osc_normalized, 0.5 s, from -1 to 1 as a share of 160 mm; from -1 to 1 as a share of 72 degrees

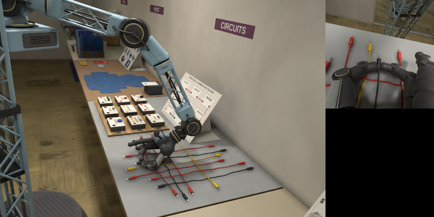R 313 -506 11, -66 43 -61, 43 89 16, 4, tips 0 -17 158, 30 102 173, 0 11 161, -30 117 163. Base. Camera -431 -1201 712, 72 58 -39, 65 -76 8

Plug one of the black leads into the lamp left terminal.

[0.186, -0.107, 0.591, -0.069, -0.049, 0.023, 1.00, 0.000, 0.000, 0.000, 0.000, -0.024, 0.007, 0.000, 0.000, 0.000, 0.000, -0.033, 0.022, 0.000, 0.000, 0.000]
